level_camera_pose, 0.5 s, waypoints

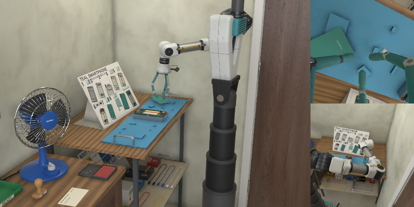R 41 735 2311, -7 100 -1, -43 -4 -90, 34, tips 0 -24 199, 19 11 200, -20 12 199. Base. Camera 809, 0 32 95, 100 -1 0
R510684828493600499457496410034t500500500i500500500m500500500 B500500500

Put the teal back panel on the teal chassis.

R510684828493600499457496410018t500508500i492495500m506496500 B500501500
